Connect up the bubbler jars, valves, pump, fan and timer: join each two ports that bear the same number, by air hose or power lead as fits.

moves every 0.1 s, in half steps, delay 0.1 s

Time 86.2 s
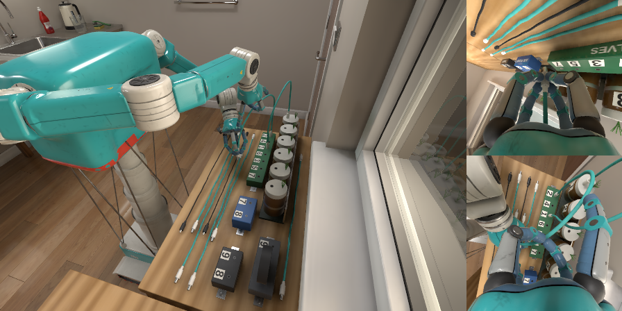C541 R516601429519589542574515435000t500493612i575500622m500507613r417500619e459554352 L502641415517570431514567572007t500512622i510500622m500491622r489500622e468616518

Rt500488499i515500491m500511498r490500492
Rt500487501i515500489m500513500r492500494
Rt500492501i510500492
Ri506500496m500505501r496500497
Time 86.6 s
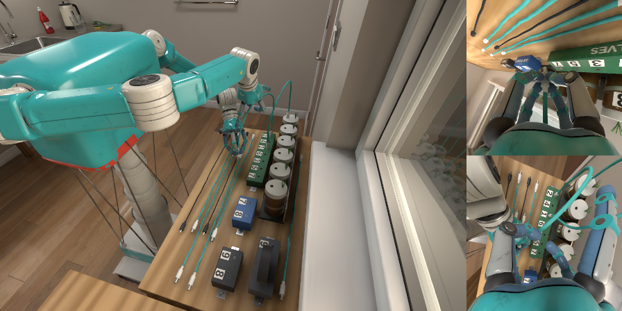C541 R516601429519589542574515435021t500482611i592500612m500516610r409500613e459554352 L502641415517570431514567572007t500512622i510500622m500491622r489500622e468616518

Rr497500497
Ri501500499r497500497
R498496500r497500497 L500496502t500481487i473501480m500526481r527501481
R497492495r498500498 L501494506500498500500i473501480r527501481
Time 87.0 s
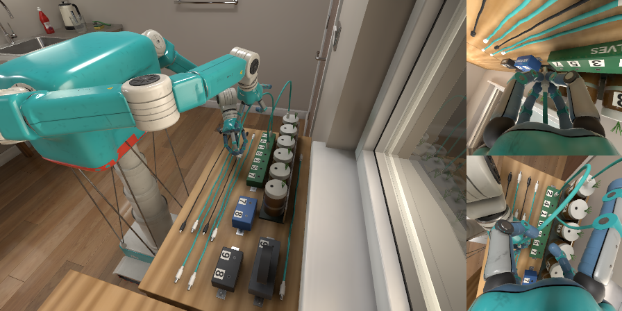C541 R516601429519589542574515435026t500480611i596500609m500519611r407500612e459554352 L502641415517570431514567572007t500512622i510500622m500491622r489500622e468616518

R493486484498500500500 L507488516504494499500i473501480r527501481
R486482470498498500500 L512484527508492500500i473501480r527501481
R475484455496494501500r498500498 L523476542512488503500i473501480r527501481
R468490442491492502500r498500498 L530468556514484503500i473501480r527501481
